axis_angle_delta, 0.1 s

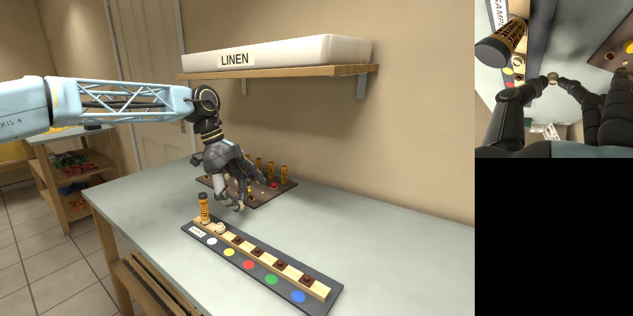R 655 33 83, 21 -27 -94, 86 51 5, 15, tips 0 -22 176, 30 114 166, 0 17 178, -30 108 170. Camera 358 -481 416, 48 81 -33, 85 -52 -5

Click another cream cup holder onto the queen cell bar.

position: -2.7 -4.4 -0.4; rotation: -0.79 0.45 -0.42 0.2; gripper: 0.0; thumb: 0.0 0.4 -0.1; index: 0.0 0.0 0.0; middle: 0.0 -0.5 -0.2; ring: 0.0 -0.2 0.1
